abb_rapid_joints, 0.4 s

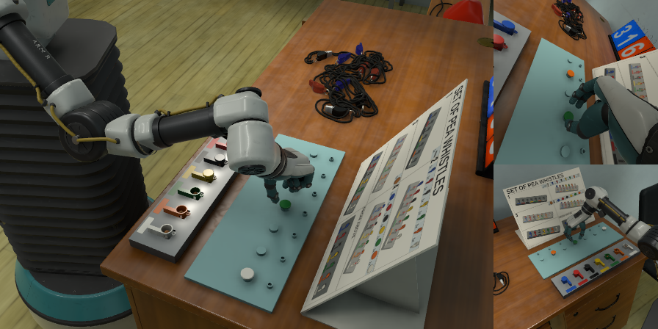R joints 43 23 72 53 -89 -52, 601 -314 54, 3 5 -100, 63 78 6, 28, tips 15 25 125, 24 68 125, 7 68 125, -9 40 66, -21 39 59. Torso joints 282. Camera 570 -971 701, -5 75 -66, 100 7 0
MoveAbsJ [43.4,23.3,72.5,53.3,-88.8,-52.0], vmax, fine, tool0;
g_MoveTo 27.7;
Set_thumb [15.0,25.3,124.7];
Set_index [24.0,67.9,125.2];
Set_middle [6.8,68.2,124.9];
Set_ring [-9.5,39.8,65.7];
Set_little [-20.9,39.2,59.2];
Set_torso [281.5];

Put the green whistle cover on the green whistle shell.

MoveAbsJ [44.2,22.4,69.8,50.9,-86.8,-52.5], vmax, fine, tool0;
g_MoveTo 27.6;
Set_thumb [14.9,25.6,124.6];
Set_index [24.0,68.2,125.2];
Set_middle [6.9,68.2,124.9];
Set_ring [-9.6,39.7,65.1];
Set_little [-20.7,39.1,59.3];
